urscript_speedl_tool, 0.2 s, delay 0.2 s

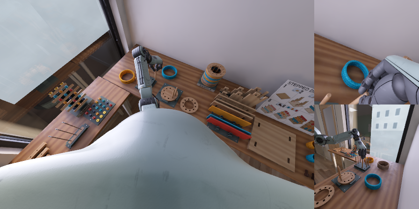R -15 703 668, 1 100 1, 82 -2 57, 3, tips 19 46 149, 31 67 150, 8 69 150, -13 48 77. Base. Head 5 64. Camera 1712, 0 90 44, 100 0 0

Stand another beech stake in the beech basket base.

speedl(in_tool([-0.208, 0.078, -0.002, 0.00, 0.00, 0.00]), a=5)
rq_move(254)
set_thumb([0.000, 0.000, 0.000])
set_index([0.000, 0.000, 0.000])
set_middle([0.000, 0.000, 0.000])
set_ring([0.000, 0.000, 0.000])
set_base([0.000, 0.000, 0.00])
set_head([0.00, 0.00])
